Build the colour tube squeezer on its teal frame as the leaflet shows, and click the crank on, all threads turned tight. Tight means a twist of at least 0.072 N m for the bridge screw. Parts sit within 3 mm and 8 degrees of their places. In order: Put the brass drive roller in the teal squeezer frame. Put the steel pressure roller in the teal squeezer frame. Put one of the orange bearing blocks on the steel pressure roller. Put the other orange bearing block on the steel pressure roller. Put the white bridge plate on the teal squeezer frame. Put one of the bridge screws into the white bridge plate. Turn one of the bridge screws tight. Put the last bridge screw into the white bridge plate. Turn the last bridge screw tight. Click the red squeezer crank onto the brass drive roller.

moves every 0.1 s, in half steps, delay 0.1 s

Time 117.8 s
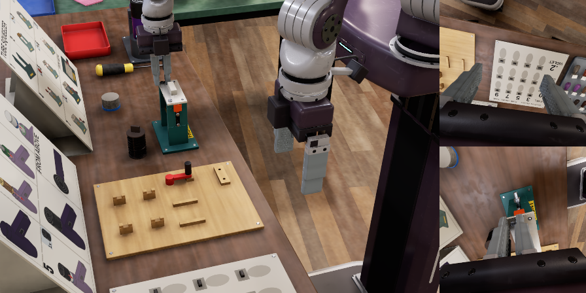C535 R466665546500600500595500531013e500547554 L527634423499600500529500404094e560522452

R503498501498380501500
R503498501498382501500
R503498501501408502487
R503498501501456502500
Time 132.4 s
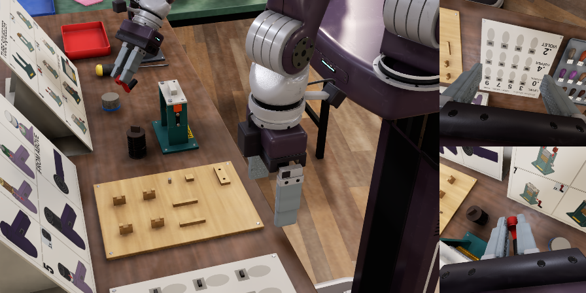C535 R443663548459570441417498556017e492557570 L517634406499600500528500404094e549521435

R563526562465430515500
R579532544465422508500
R590538521467418501500
R575538501474430499500
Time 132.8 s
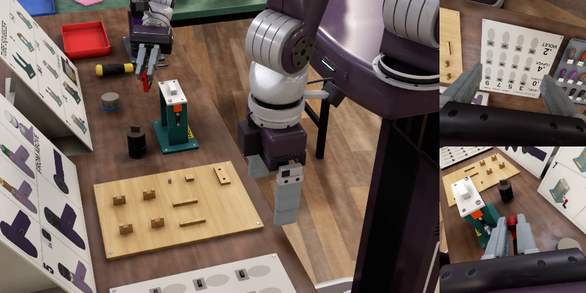C535 R457669560493547412400499507017e490579592 L517634406499600500528500404094e549521435

R550536491484444497500
R526526489493464498500
R512512492498484501500
hold
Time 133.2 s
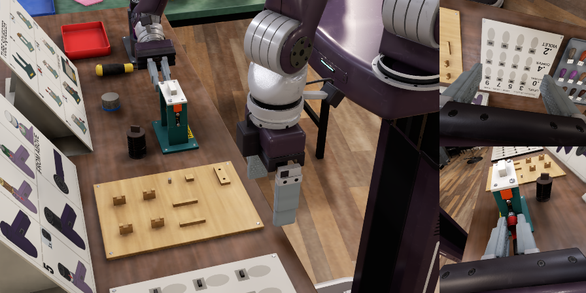C535 R466676559526538411404500472017e487598591 L516634406499600500528500404094e549521435

hold
hold
R499500498
hold
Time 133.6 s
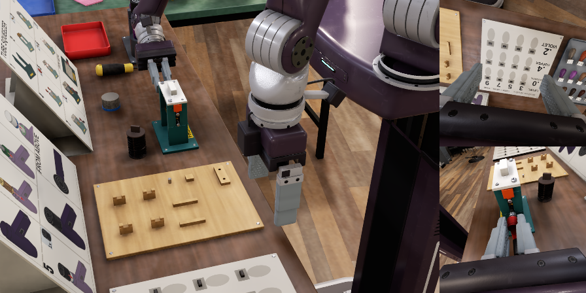C535 R466676559526538411404499472017e487599590 L517634406499600500528500404094e549521435

R501508497
R503516497501498502500
R505518496
R504512494
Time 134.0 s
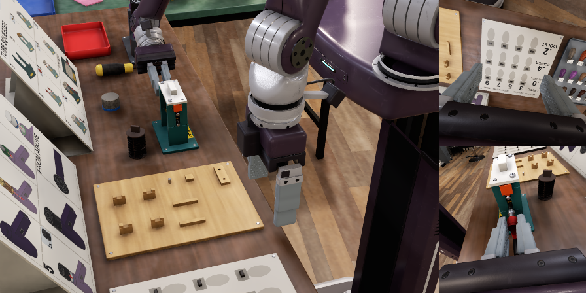C535 R466678558527538411404499471017e487601590 L517634406499600500528500404094e549521435

R504506494
hold
hold
hold
hold
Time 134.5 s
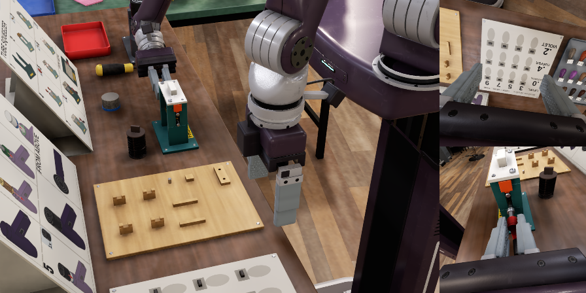C535 R466680557526538411404499471017e487602589 L516634406499600500528500404094e549521435

hold
hold
R503498497
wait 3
R504498499
R506498498
R505498496
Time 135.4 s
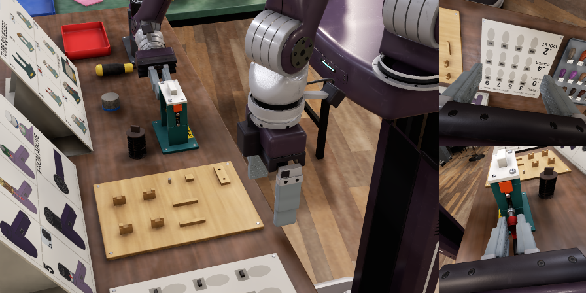C535 R467680557527538411404499471017e487602589 L516634406499600500528500404094e549521435

R504498494
R504498494
R502498495
hold
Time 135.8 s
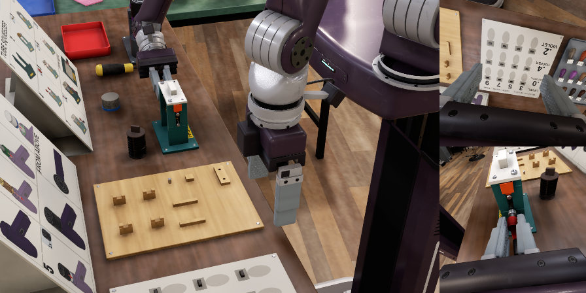C535 R467680556527538411404499471017e487602589 L516634406499600500528500404094e549521435

hold
hold
R504498494
R506498487
R507498485
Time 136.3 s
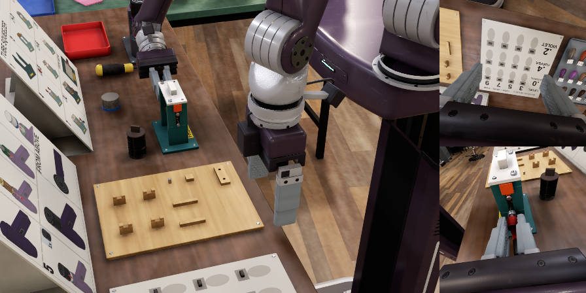C535 R467680555526538411404499471017e486601589 L516634406499600500528500404094e549521435

R507498485
R508498487
R508498482
R509498478
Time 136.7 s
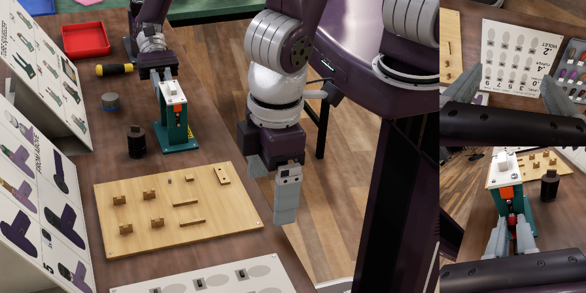C535 R468680554526539412404498471017e486600588 L516634407499600500528500404094e549521435

R510498475
R512498474
R511498477
R509498484
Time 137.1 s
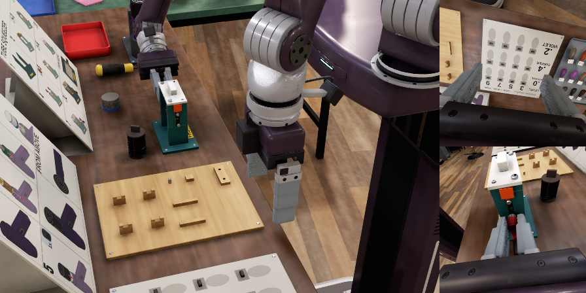C535 R468680553526540412404498471017e486598587 L516633407499600500528500404094e549522434

R506498492
R506498492
R506498492
hold
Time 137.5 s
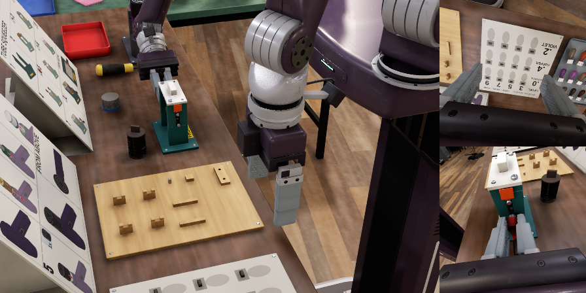C535 R468680553526539412404498471017e486599587 L517634406499600500529500404094e549522434

hold
R505498496
R503498501
R500498506
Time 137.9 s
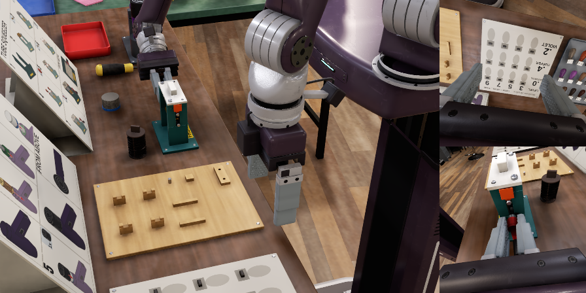C535 R468680553526539412404498471017e486599587 L516634406499600500529500404094e549521435

R499498509
R501498508
hold
R500498506500498500500
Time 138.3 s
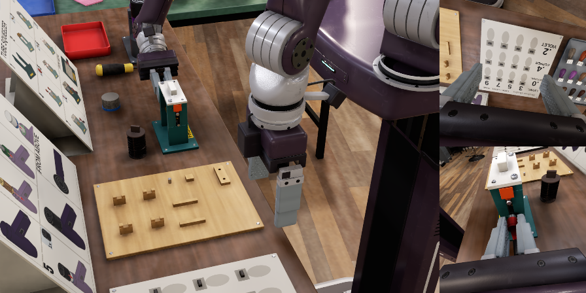C535 R468680553526538411404499471017e486601588 L517634406499600500529500404094e549521435

hold
hold
R501498504
R503498501500500500515
hold
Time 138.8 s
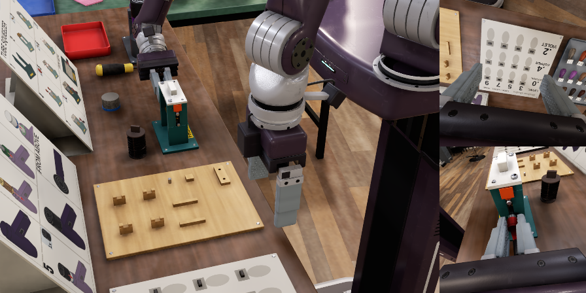C535 R468680553527538411404499470017e486601588 L517634406499600500528500404094e549521435

hold
hold
R502494499
R496482518
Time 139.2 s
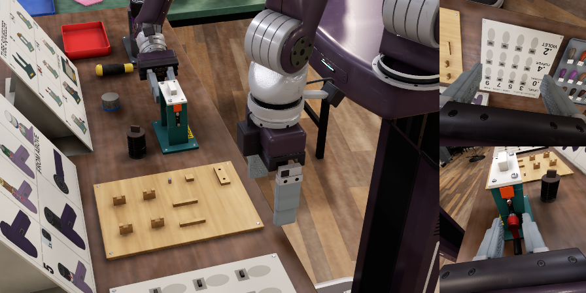C535 R468680554527538411404499471032e486601588 L516634406499600500528500404094e549521435

R491464539
R487438547
R488416543
R494406530
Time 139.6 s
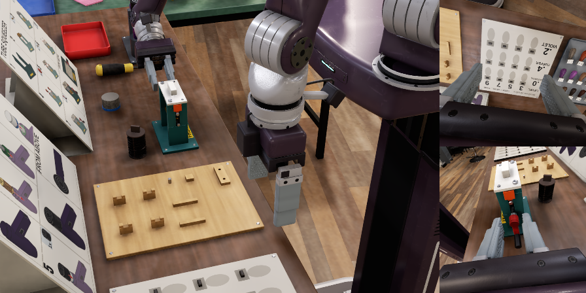C535 R466672560527538411404499471032e487596591 L516634406499600500528500404094e549521435

R496404518
R498420511
R501444508
R501470504
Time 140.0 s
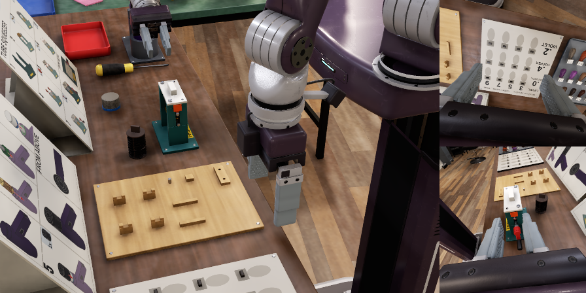C535 R464654566526539412404499471032e488581593 L517634406499600500528500404094e549521435

hold
R502498499
hold
hold
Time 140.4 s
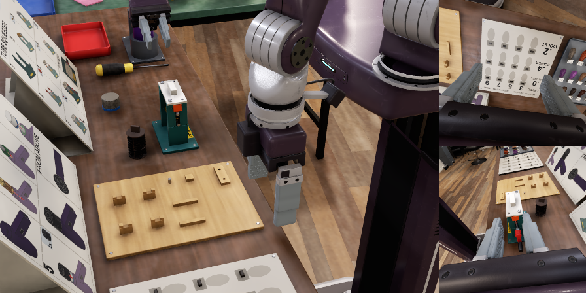C535 R464650566527538411404499471032e488578593 L516634406499600500528500404094e549521435

hold
hold
hold
hold
